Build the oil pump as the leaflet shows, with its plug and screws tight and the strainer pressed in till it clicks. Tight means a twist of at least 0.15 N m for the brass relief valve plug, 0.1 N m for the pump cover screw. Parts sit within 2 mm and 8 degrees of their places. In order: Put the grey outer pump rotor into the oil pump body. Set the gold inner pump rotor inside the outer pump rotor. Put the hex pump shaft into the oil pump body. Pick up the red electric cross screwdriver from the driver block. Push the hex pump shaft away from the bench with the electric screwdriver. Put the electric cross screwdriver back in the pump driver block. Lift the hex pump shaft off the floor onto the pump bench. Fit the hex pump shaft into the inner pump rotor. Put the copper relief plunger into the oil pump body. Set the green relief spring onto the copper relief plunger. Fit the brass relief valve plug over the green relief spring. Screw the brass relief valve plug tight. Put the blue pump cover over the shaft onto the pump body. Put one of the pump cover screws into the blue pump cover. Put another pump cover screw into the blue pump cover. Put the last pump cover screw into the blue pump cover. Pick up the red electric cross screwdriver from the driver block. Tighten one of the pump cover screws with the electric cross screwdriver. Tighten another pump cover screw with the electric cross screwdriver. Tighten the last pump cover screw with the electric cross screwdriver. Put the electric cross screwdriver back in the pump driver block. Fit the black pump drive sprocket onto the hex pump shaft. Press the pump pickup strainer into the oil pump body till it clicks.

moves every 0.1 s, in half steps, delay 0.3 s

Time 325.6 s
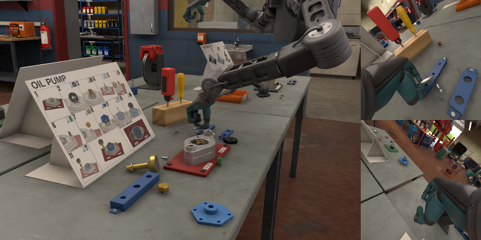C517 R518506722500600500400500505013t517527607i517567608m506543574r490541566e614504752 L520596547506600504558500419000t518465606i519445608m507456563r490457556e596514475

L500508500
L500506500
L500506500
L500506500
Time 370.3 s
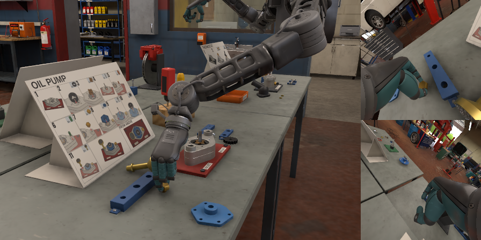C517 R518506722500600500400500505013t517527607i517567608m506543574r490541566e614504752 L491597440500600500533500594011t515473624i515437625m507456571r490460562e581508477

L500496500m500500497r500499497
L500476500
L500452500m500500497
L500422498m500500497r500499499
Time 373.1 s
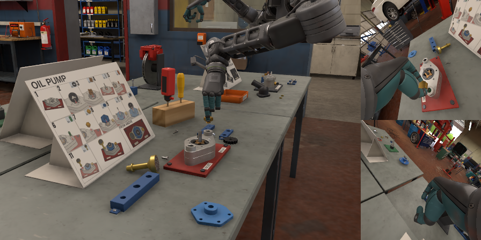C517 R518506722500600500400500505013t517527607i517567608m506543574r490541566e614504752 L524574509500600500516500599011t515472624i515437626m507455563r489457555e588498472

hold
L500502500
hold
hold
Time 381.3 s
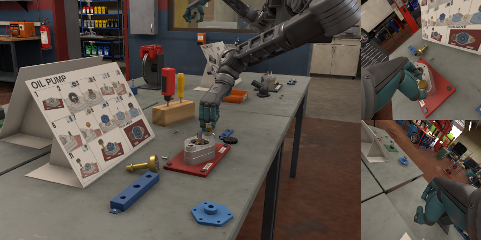C517 R518506722500600500400500505013t517527607i517567608m506543574r490541566e614504752 L525581510500600501551499586020t515477624i516428626m506456574r490460566e596493469

hold
L500502498498500500500
hold
hold
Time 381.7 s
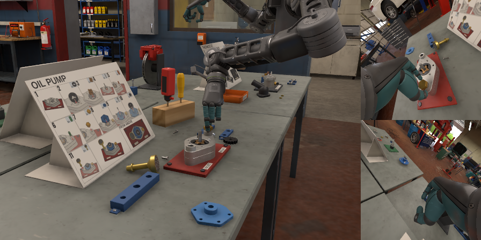C517 R518506722500600500400500505013t517527607i517567608m506543574r490541566e614504752 L524581509500600501516499599020t515477624i516428626m506456574r490460566e591507474

L498500498500494500500
L496500500500482502500t500499500i499503499
L496500504500480502500t500495500i499507499
Li500506500
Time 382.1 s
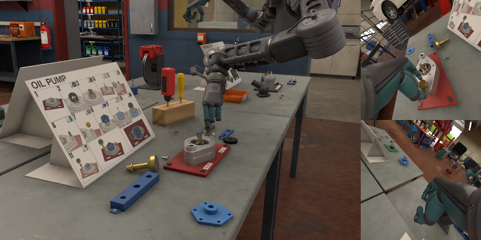C517 R518506722500600500400500505013t517527607i517567608m506543574r490541566e614504752 L524581509500600500516500599020t515477624i516428626m506456574r490460566e591507474

Lt500496500
Lt500496500i500499500
Lt500496500
Lt500496500
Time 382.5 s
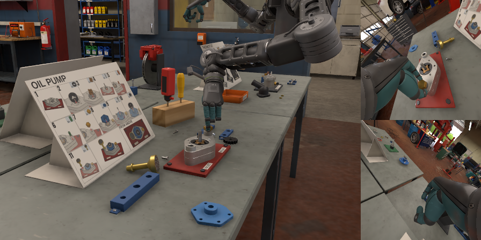C517 R518506722500600500400500505013t517527607i517567608m506543574r490541566e614504752 L524581510499600500506500600014t515473624i515432626m506456574r490460566e590510475

Lt500499499i500504499
Lt501494498i501510498m500500498r500500498
Lt501489496i502515496m500500497r500500497
Lt501487496i502515496m500500497
L500500500500526500500m500500497r500500497
L500500498500568500500m500500497r500500497
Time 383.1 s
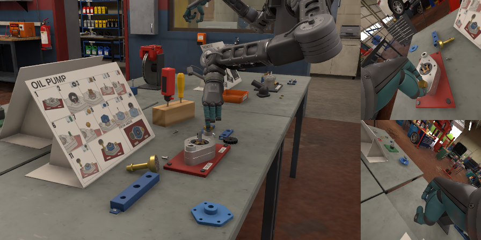C517 R518506722500600500400500505013t517527607i517567608m506543574r490541566e614504752 L524581510500600500506500600011t515470624i515433625m506456574r490460566e590510475

L500500498500598500500m500500497
L500500498500608500500m500500497r500500497
L498500500500610500500
L500500500500612500500i502512497m500500497r500499497
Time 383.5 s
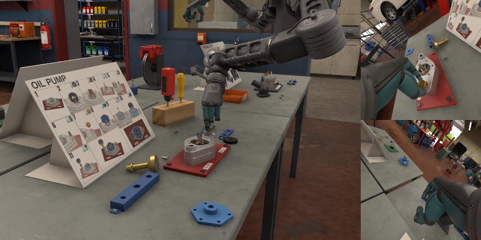C517 R518506722500600500400500505013t517527607i517567608m506543574r490541566e614504752 L524581510500600500517500599009t515469624i515434625m506456571r490459562e592505473

L500500500500612500500
L500500500502610500500m500500497r500499498
L498500500502608500500
L500500500502604500500m500499498r499499499
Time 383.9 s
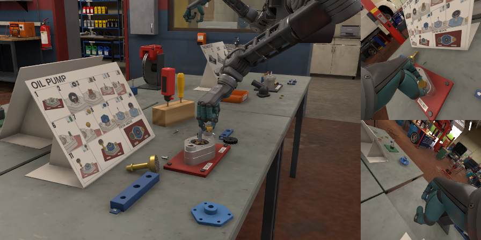C517 R518506722500600500400500505013t517527607i517567608m506543574r490541566e614504752 L524581510500600500579500561010t515470624i515435625m506456567r490459559e598482468

L498500500500596500500
L498500500500584500500
L496500502502576500500
L496500502502578500500e434476522
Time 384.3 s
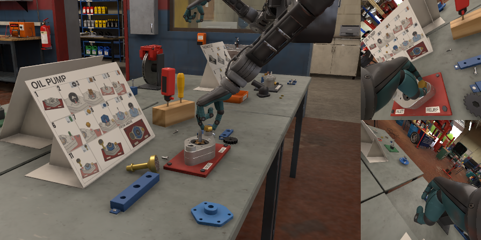C517 R518506721500600500400500505013t517527607i517567608m506543574r490541566e614504752 L524581509500600500598500481010t515470624i515434625m506456564r490458557e599467470

L498500502502590498500
L498500504500602498500
L498500504500608498500
L498500504500610498500
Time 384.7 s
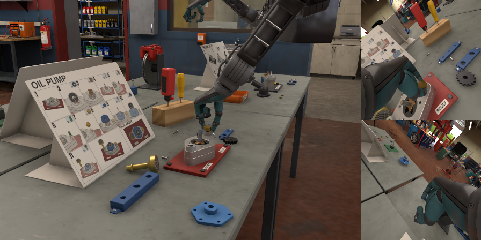C517 R518506721500600500400500505013t517527607i517567608m506543574r490541566e614504752 L524581509499600500573501432011t516471624i515435625m506455563r489457556e588460473

L498500502500610498500
L498500504500610498500
L498500504500608500500
L498500504500608500500
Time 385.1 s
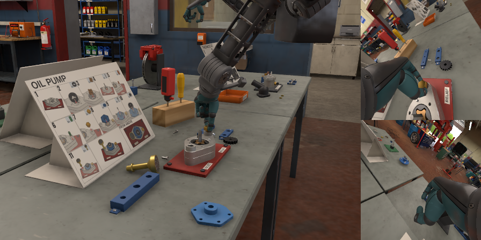C517 R518506721500600500400500505013t517527607i517567608m506543574r490541566e614504752 L524581509500600500509500400011t516471624i515435625m506455563r489457556e573461479

L498500504500610500500
L498500504500594498500t499487497r500499499
L498500504500556498500t498486496
hold
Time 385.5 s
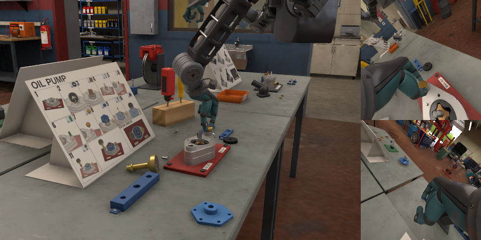C517 R518506721500600500400500505013t517527607i517567608m506543574r490541566e614504752 L524581509500600500438500422011t516471624i515436625m506455563r489457556e558463488

hold
hold
L500500502500500500500
hold
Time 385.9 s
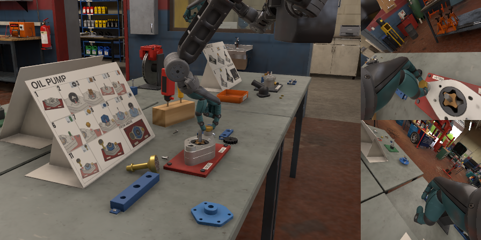C517 R518506721500600500400500505013t517527607i517567608m506543574r490541566e614504752 L524581509501600500410501456011t517471624i515435625m506455563r489457555e551462495

hold
Lt497487497
Lt498491498i501508498
Lt499497499i500502499
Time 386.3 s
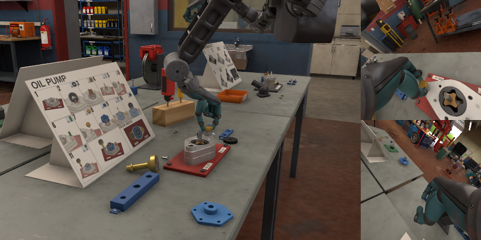C517 R518506721500600500400500505013t517527607i517567608m506543574r490541566e614504752 L524581509501600500410501457011t517471624i515435625m506455563r489457555e550462495

Lt500501500i500499500
Lt500503500i500496500
Lt500503500i500496500
hold
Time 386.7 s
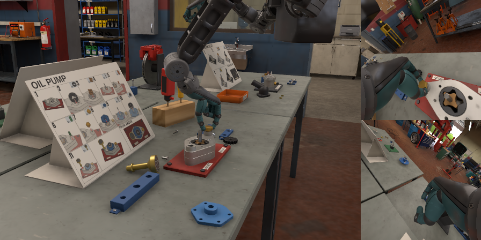C517 R518506721500600500400500505013t517527607i517567608m506543574r490541566e614504752 L524581509502600500410502457011t516472624i515435625m506455563r489457555e550462495

hold
Lt500501500i500499500m500501504r500502504
L500500500500488502500t499501500i500499500m500502507r500501505
L500500500498452502500t499502500i500498500m500502508r500501505
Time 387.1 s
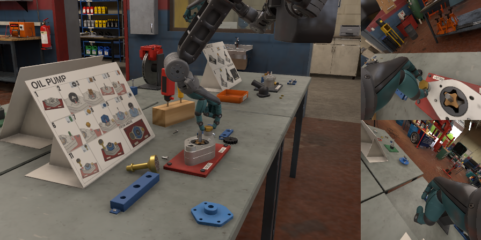C517 R518506722500600500400500505013t517527607i517567608m506543574r490541566e614504752 L524581510501600500410501456017t516476624i515431625m506455563r489457555e550462495

L500500500498414502500m500500506r500501506
L500500498500394500500
L500500498502390500500m500500502r501501504
L500500498502390502500m500500502
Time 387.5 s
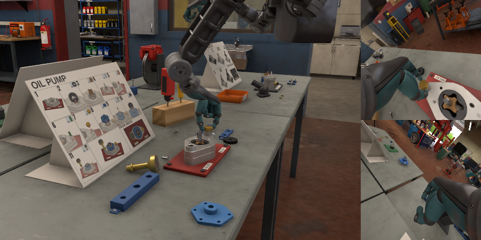C517 R518506722500600500400500505013t517527607i517567608m506543574r490541566e614504752 L524581510500600499421500439018t516477624i515429625m506457570r489458561e552462493

L500500500500390502500
L502500500500392500500
L500500500500392500500
L500500500500392502500
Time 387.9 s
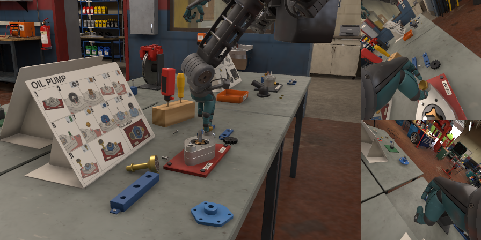C517 R518506722500600500400500505013t517527607i517567608m506543574r490541566e614504752 L523581509500600500486500401020t515478624i515429625m506457573r490459565e567463482

L502500500500392502500
L502500500500394502500
L502502498500398502500
L500502498500398500500e564540478
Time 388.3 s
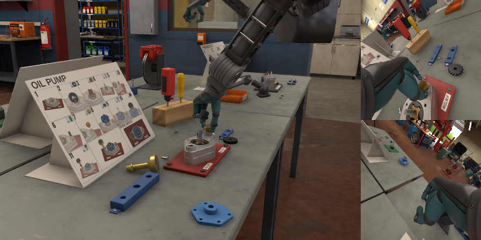C517 R518506722500600500400500505013t517527607i517567608m506543574r490541566e614504752 L524581509500600500558500418020t515478624i515429625m506457574r490459565e582460475

L500500500498394500500
L496498500498392502500
L496498500498392502500
L498500498498392502500
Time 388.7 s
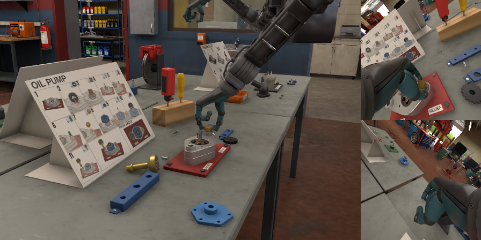C517 R518506722500600500400500505013t517527607i517567608m506543574r490541566e614504752 L524582510501600501595500468020t515478624i515429625m506457574r490459565e597465470

L498500498498390500500
L498500498498390500500
L498500498498390500500
L498500496498390500500
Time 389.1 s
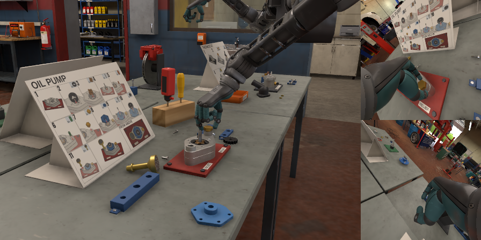C517 R518506722500600500400500505013t517527607i517567608m506543574r490541566e614504752 L524582510500600501587500550020t515478624i515429625m506457574r490459565e599478468

L496500498498394500500
L498500498496428498500
L498500498496468498500
hold
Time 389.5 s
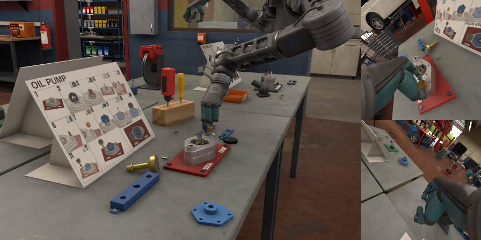C517 R518506722500600500400500505013t517527607i517567608m506543574r490541566e614504752 L524582510499600501528499596020t515478624i515428625m506457574r490459565e594502472

hold
hold
L498500498
hold
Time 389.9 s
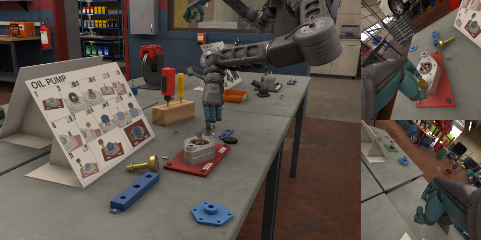C517 R518506722500600500400500505013t517527607i517567608m506543574r490541566e614504752 L524582510500600500506500600020t515478624i515428625m506457574r490459565e590512476

L498500496
hold
hold
hold
L502500500502508502500
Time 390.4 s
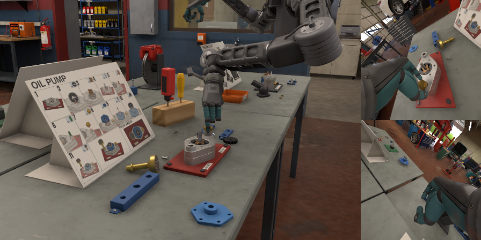C517 R518506722500600500400500505013t517527607i517567608m506543574r490541566e614504752 L524582510500600499506501600020t515478624i515428625m506457574r490459565e590512476

L502500502502516502500t500496500i500503500
L502498502500514500500
Lt500496500i500503500
L500500502t500496500i500503500
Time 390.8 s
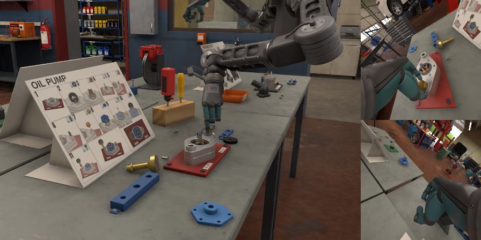C517 R518506722500600500400500505013t517527607i517567608m506543574r490541566e614504752 L524582510499600500509500600020t515478624i515428625m506457574r490459565e591511475

Li500503500
Lt499497500i499504500
Lt499496500i499498500
Lt499500500i500501500
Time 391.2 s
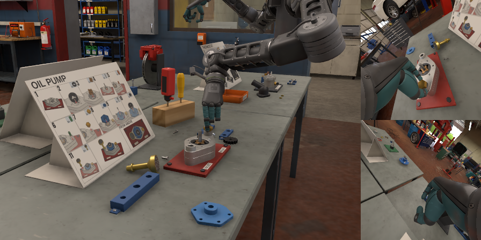C517 R518506722500600500400500505013t517527607i517567608m506543574r490541566e614504752 L524581510500600500514500599013t516472624i515432625m506457574r490459565e591510475

Lt500495499i501507499m500500499
Lt501490497i502512497m500500497r500500497
L500500498500506500500t501487496i502514496
L500500500500542500500t501487496m500500497
L500500500500582500500t501486496i502513497m500500497r500500497
L500500498500606500500m500500497
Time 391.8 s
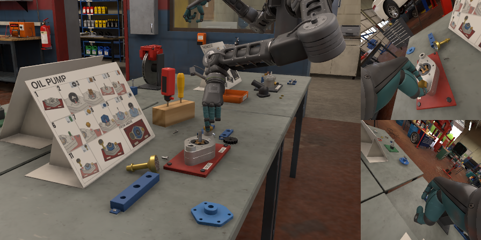C517 R518506722500600500400500505013t517527607i517567608m506543574r490541566e614504752 L524581510500600500514500599010t515470624i515433625m507457573r490459565e591510475

L500500498500610500500m500500497r500500497
L500500500502610500500
L500500500502610500500m500500497r500499497
L498500500502610500500
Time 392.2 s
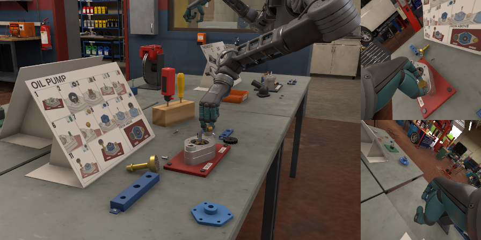C517 R518506722500600500400500505013t517527607i517567608m506543574r490541566e614504752 L524582510500600500564500577009t515470624i516434625m507457569r490459561e596496470

L498500500500608500500m500500497r500499498
L500500500500598500500
L500500502502586500500m500499498r499499499
L498500500502578498500
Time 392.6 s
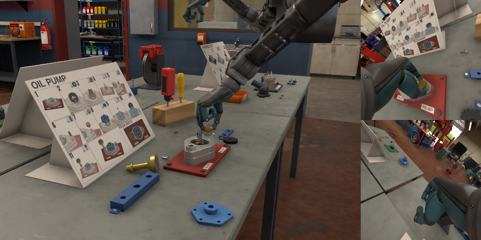C517 R518506721500600500400500505013t517527607i517567608m506543574r490541566e614504752 L524582509500600500598500522009t515470624i516434625m507457566r490458558e599473469

L498500502502578500500
L498500504500580500500
L498500504500586500500e438486520
L498500504500596498500
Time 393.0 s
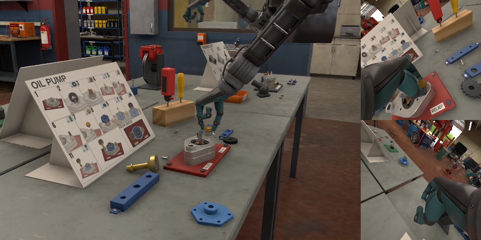C517 R518506721500600500400500505013t517527607i517567608m506543574r490541566e614504752 L524582509500600500589500454010t515470624i516434625m507456563r490457556e595463471

L498500504502604498500
L498500504500608498500
L500500504500610498500
L500502504500610498500
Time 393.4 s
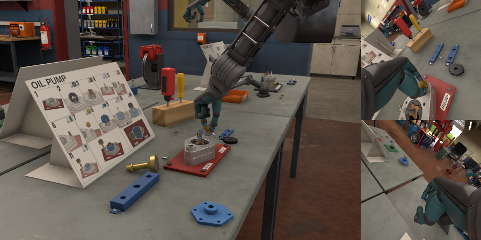C517 R518506721500600500400500505013t517527607i517567608m506543574r490541566e614504752 L524582509500600499553500415010t515471624i516435625m507456563r489457556e583460475

L498502504500610498500
L500500504500610498500
L500500506500610500500
L500502504500610500500
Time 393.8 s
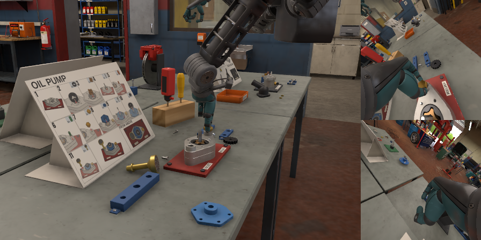C517 R518506721500600500400500505013t517527607i517567608m506543574r490541566e614504752 L524582509500600499480499402010t516471624i516435625m507456563r489457556e569463480

L500502504500590500500
L500500504500550498500
hold
hold
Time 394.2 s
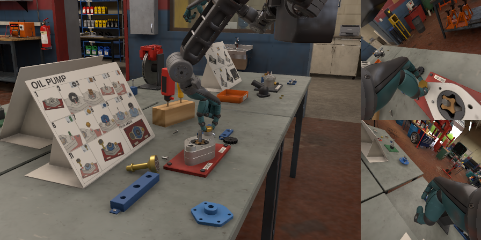C517 R518506721500600500400500505013t517527607i517567608m506543574r490541566e614504752 L524582509500600500418500443011t517471624i516435625m507456563r489457556e554463491

hold
L500500502500500500500
hold
hold
hold
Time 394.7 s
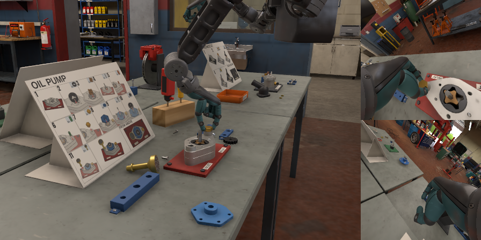C517 R518506721500600500400500505013t517527607i517567608m506543574r490541566e614504752 L524582509501600500407501463011t517471624i516435625m507456563r489457556e551463495

Lt499490498i501507498
Lt500498500i500502500
Lt500502500i500498500
Lt500503500i500496500
Lt499504500i500495500
Lt500503500i500497500
L500500498
Lt499502500i500499500m500501505r500502504
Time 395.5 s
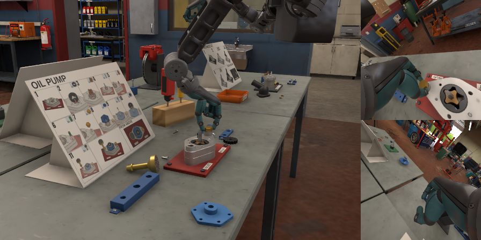C517 R518506722500600500400500505013t517527607i517567608m506543574r490541566e614504752 L524582510501600500407501463014t518474625i516433625m507456563r489457556e550463495

Lt498501500i499499500m500500506r500501505
Lm500500507r500501505
L500500500500486502500m500500506r501501506
L500500502498448502500m499501505
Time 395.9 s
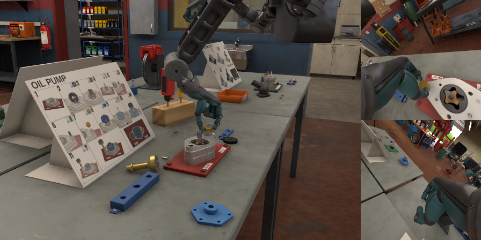C517 R518506722500600500400500505013t517527607i517567608m506543574r490541566e614504752 L524582509501600500407501463019t517477625i516430625m507456566r489459558e550463495

L500500500498412500500
L500500498500394500500
L500500498502390502500
L502500500500390502500m500499501
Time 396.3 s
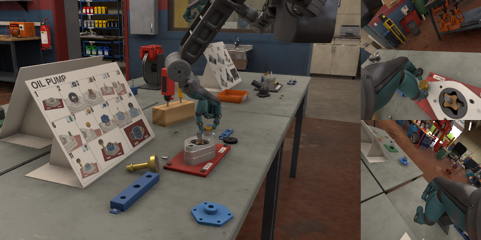C517 R518506722500600500400500505013t517527607i517567608m506543574r490541566e614504752 L524582510500600499418500443019t516477625i515429625m506457573r490460565e553463493

L502500500500390500500r500500501
L500500500500392500500
L500500500502392502500
L500500500502392502500
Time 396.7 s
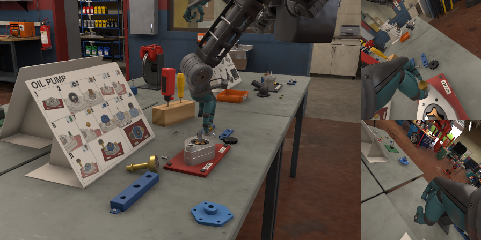C517 R518506722500600500400500505013t517527607i517567608m506543574r490541566e614504752 L524582509501600499480499402019t516477625i515429625m506457574r490460565e567463481

L502500500500390502500
L500500498500390502500
L502500498500390502500
L502502498500392500500
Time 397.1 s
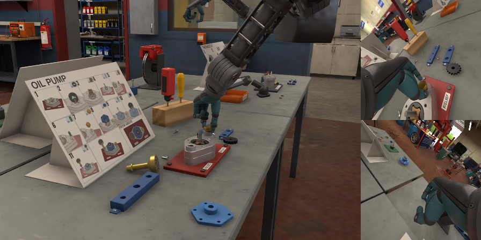C517 R518506722500600500400500505013t517527607i517567608m506543574r490541566e614504752 L524582510501600500544500410020t516477625i515429625m506456574r490460566e583462475

L500500500498392500500e544544484
L498500500498392500500
L498498500498392502500
L498500498498392502500
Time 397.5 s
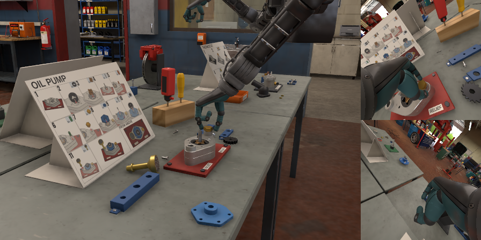C517 R518506722500600500400500505013t517527607i517567608m506543574r490541566e614504752 L524582509501600502597500475020t516477625i515429625m506456574r490460566e596464470

L498500498498390500500
L498500498498390500500
L498498498498390500500
L498500498498390500500
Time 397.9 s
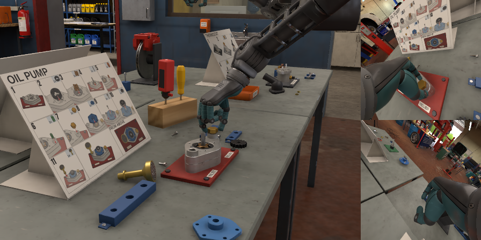C517 R518506722500600500400500505013t517527607i517567608m506543574r490541566e614504752 L524582510500600502588499548020t516477625i515429625m506456574r490460566e599477468

L498500498498402500500
L498500498498440498500
hold
hold
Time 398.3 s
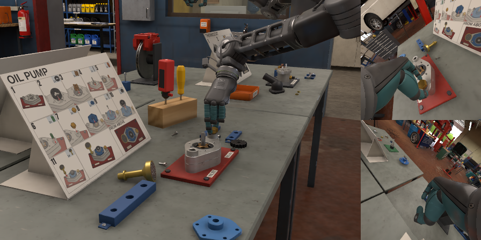C517 R518506722500600500400500505013t517527607i517567608m506543574r490541566e614504752 L524582510499600502530499595020t516477625i515428625m506456574r490460566e595501471

L500502498498500500500
hold
hold
L498500496500482500500
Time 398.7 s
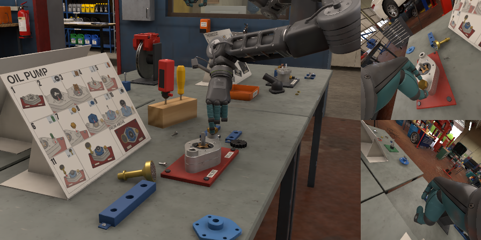C517 R518506722500600500400500505013t517527607i517567608m506543574r490541566e614504752 L524582510500600501514499599020t516477625i515429625m506456574r490460566e592510475

L498500498500466500500t499494500i500505500
L498500500500470500500
Lt500494500i500506500
Lt500494500i500501500
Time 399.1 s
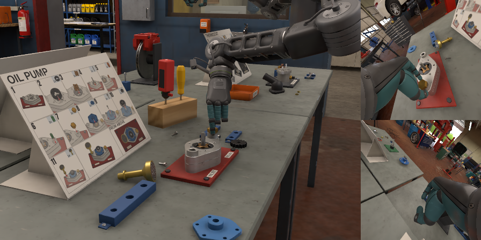C517 R518506721500600500400500505013t517527607i517567608m506543574r490541566e614504752 L524582509500600500506500600020t516477625i515429625m506456574r490460566e592511475

L500500500t500495500
Lt500496499i500505499r500500499
Lt501492497i501512497m500500497r500500497
Lt501487495i502517495
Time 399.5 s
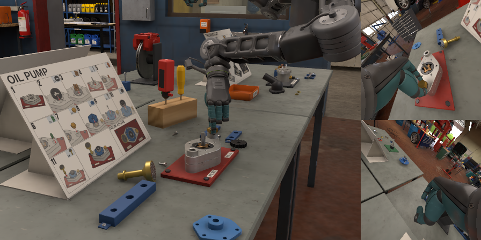C517 R518506722500600500400500505013t517527607i517567608m506543574r490541566e614504752 L524582510500600500497500600012t515471625i515432626m506456574r490460566e590515477

L500500500500506500500m500500497r500500497
L500500500500542500500t501485496i502515496m500500497r500500497
L500498500500582500500m500500497
L500498500500606500500m500500497r500500497
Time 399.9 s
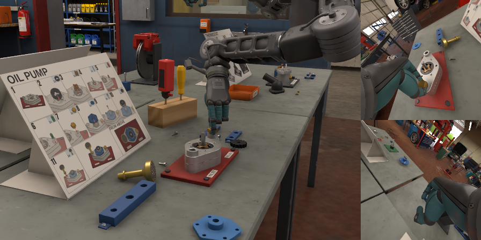C517 R518506722500600500400500505013t517527607i517567608m506543574r490541566e614504752 L524582510500600500497500600010t515470624i515434625m506456572r490460564e590515477

L500500500500610500500
L500500500500610500500m500500497r500500497
L500498500500610500500
L500498500502610500500
